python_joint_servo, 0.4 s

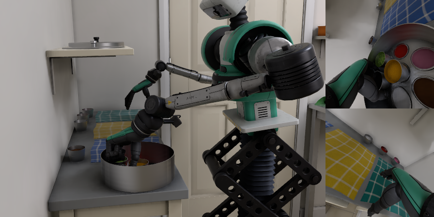R joints -21 49 36 122 56 -72 5, 405 -438 882, 0 0 -100, 100 0 0, 96, tips 15 -12 123, 21 106 124, 4 106 125, -13 107 122, -28 104 102. L joints 55 88 -69 126 55 -34 1, 453 295 852, 25 22 -94, -71 71 -2, 38, tips 15 -11 124, 15 -83 125, 6 -45 62, -10 -43 56, -22 -41 51. Torso joints 238. Base. Camera 378 1169 1211, -5 -98 -21, -100 6 -2
right.servo_j([-0.363, 0.854, 0.633, 2.138, 0.985, -1.251, 0.081])
right.gripper.move(0.096)
right.move_thumb(0.015, -0.012, 0.123)
right.move_index(0.021, 0.106, 0.124)
right.move_middle(0.004, 0.106, 0.125)
right.move_ring(-0.013, 0.107, 0.122)
right.move_little(-0.028, 0.104, 0.102)
left.servo_j([0.958, 1.544, -1.201, 2.199, 0.966, -0.597, 0.020])
left.gripper.move(0.038)
left.move_thumb(0.015, -0.011, 0.124)
left.move_index(0.015, -0.083, 0.125)
left.move_middle(0.006, -0.045, 0.062)
left.move_ring(-0.010, -0.043, 0.056)
left.move_little(-0.022, -0.041, 0.051)
torso.move(0.238)
base.move(0.000, 0.000, 0.000)

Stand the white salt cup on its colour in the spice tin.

left.servo_j([0.954, 1.538, -1.199, 2.213, 0.889, -0.628, 0.129])
left.gripper.move(0.039)
left.move_ring(-0.010, -0.043, 0.055)
left.move_little(-0.021, -0.041, 0.051)
